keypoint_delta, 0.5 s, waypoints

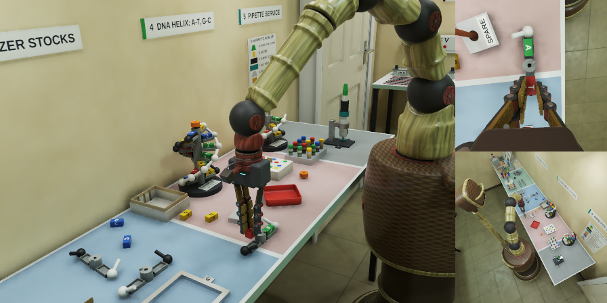R 32 534 886, 0 100 0, 78 0 -62, 17. Base. Camera 603, -2 35 94, 100 5 0

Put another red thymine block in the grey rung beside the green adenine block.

R500515501503499496494500504 B500500500
